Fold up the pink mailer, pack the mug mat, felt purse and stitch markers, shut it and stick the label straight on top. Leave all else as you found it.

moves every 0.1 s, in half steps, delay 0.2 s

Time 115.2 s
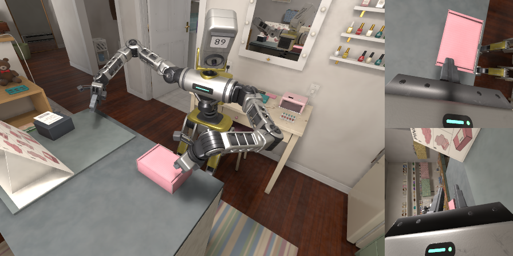C537 R394628437513526404471593521024e420585548 L499639367452582530554500584000e583613387

B500500545
R500500498 L502500500 B500500551
B500500556
B500500561
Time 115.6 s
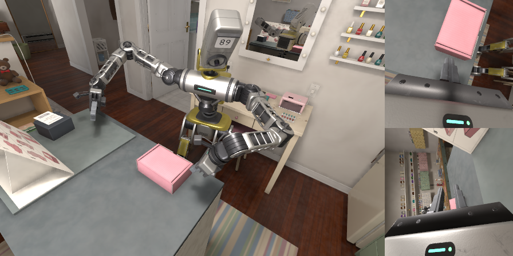C537 R403628420524526406469593518024e415585535 L515639364449582524543501590000e596613393

R500500500 B500500566
B500500571
L502500500 B500500575
B500500578
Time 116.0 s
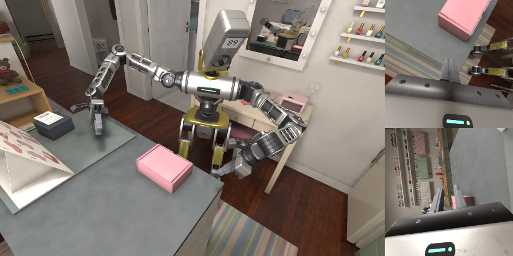C537 R420628396541526413466593512024e410585512 L541639362445582514525501597000e614613406

B500500580
R502500500 B500500582
B500500584
B500500585
